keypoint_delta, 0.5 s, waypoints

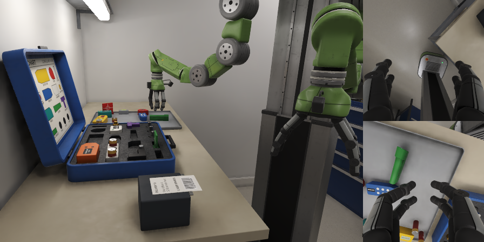R -123 275 1299, 0 100 -1, 46 -1 -89, 30, tips 19 -23 147, 18 23 147, -18 23 147, -18 -23 147. L 284 199 486, 0 100 0, -80 0 59, 126, tips 18 74 147, 18 -74 147, -18 -74 147, -18 74 147. Base. Camera 1225, 1 26 97, 100 -3 0

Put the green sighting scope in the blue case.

R506535590521500514480501494t500499500i500500500m500500500r500500500 L501500500499500500499500500 B500500500
